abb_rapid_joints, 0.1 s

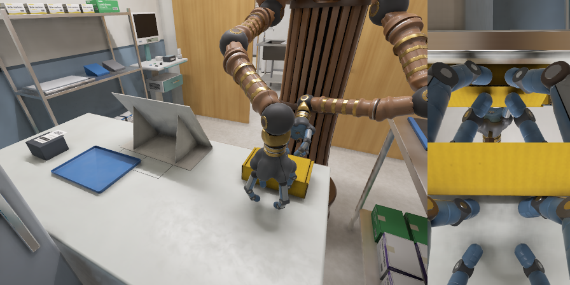R joints 6 79 -105 51 95 -75 0, 795 10 32, -10 0 -99, 69 72 -7, 70, tips 0 -45 179, 45 0 179, 0 44 179, -45 0 179. L joints 32 58 -133 124 -19 -103 64, 544 29 39, 88 1 -47, -34 70 -63, 30, tips 0 24 179, 25 0 179, 0 -25 179, -25 0 179. Torso joints 372. Base. Camera 1330 117 549, -74 -43 -52, -48 87 -4
T_ROB_R: MoveAbsJ [5.9,79.5,-105.3,51.5,95.1,-75.5,-0.2], vmax, fine, tool0;
T_ROB_R: g_MoveTo 69.6;
T_ROB_R: Set_thumb [0.0,-44.9,178.9];
T_ROB_R: Set_index [44.9,0.3,179.1];
T_ROB_R: Set_middle [0.2,44.3,178.5];
T_ROB_R: Set_ring [-44.9,-0.1,178.5];
T_ROB_L: MoveAbsJ [32.2,57.9,-133.2,124.5,-19.4,-103.4,64.3], vmax, fine, tool0;
T_ROB_L: g_MoveTo 29.9;
T_ROB_L: Set_thumb [0.0,24.3,178.5];
T_ROB_L: Set_index [25.3,0.4,179.1];
T_ROB_L: Set_middle [0.4,-25.2,179.1];
T_ROB_L: Set_ring [-24.8,0.4,178.9];
Set_torso [371.9];
Set_base [0.0,0.0,0.0];

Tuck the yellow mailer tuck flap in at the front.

T_ROB_R: MoveAbsJ [6.0,79.4,-105.4,51.8,94.9,-75.2,-0.1], vmax, fine, tool0;
T_ROB_R: g_MoveTo 69.5;
T_ROB_R: Set_index [46.2,-1.4,179.0];
T_ROB_R: Set_middle [0.2,44.4,178.5];
T_ROB_R: Set_ring [-44.8,0.0,178.5];
T_ROB_L: MoveAbsJ [32.2,57.9,-132.9,124.2,-19.1,-103.3,64.2], vmax, fine, tool0;
T_ROB_L: g_MoveTo 21.8;
T_ROB_L: Set_thumb [0.0,17.8,178.5];
T_ROB_L: Set_index [17.3,0.4,179.1];
T_ROB_L: Set_middle [0.4,-18.2,179.1];
T_ROB_L: Set_ring [-17.8,0.4,178.9];
Set_base [0.1,0.0,0.0];
